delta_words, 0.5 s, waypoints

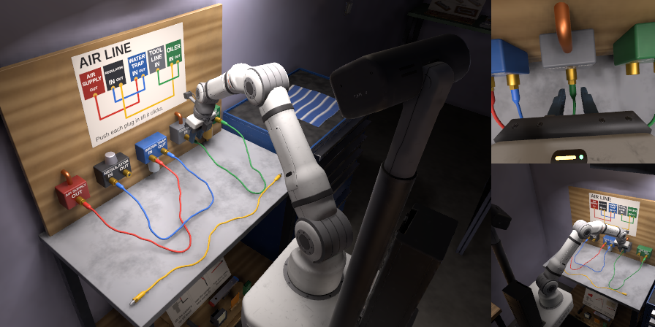R -152 832 1231, -24 95 19, 62 0 79, 30. Base. Camera 975, 3 61 79, 100 -5 0

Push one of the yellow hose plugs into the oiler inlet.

R right 70 up 34 near 15 tipaway 1 cw 18 open 6 B500500500
